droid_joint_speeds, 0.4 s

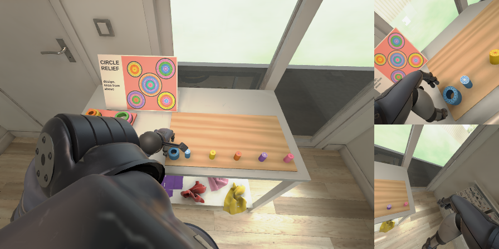R joints 91 35 -64 117 -115 105 -108, 499 -101 450, 0 0 -100, 100 0 0, 96, tips 15 -12 123, 21 106 124, 4 106 125, -13 107 122, -28 104 102. L joints -42 20 16 136 0 -69 46, 278 387 85, 0 1 -100, -78 -63 0, 62, tips 15 -8 125, 24 -85 125, 6 -85 126, -10 -41 66, -21 -39 60. Torso joints 807. Base. Head 49 52. Camera 99 57 712, 40 47 -79, 75 -66 0

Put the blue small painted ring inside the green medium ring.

[0.00, 0.00, 0.00, 0.00, 0.00, 0.00, 0.00, 0.00, 0.000, 0.000, 0.000, 0.000, 0.000, 0.000, 0.000, 0.000, 0.000, 0.000, 0.000, 0.000, 0.000, 0.000, 0.000, 0.07, 0.06, -0.09, -0.03, 0.05, 0.02, -0.09, 0.35, 0.000, 0.000, 0.000, 0.000, 0.000, 0.000, 0.000, 0.000, 0.000, 0.000, 0.000, 0.000, 0.000, 0.000, 0.000, 0.001, 0.000, 0.000, 0.000, 0.00, 0.00]
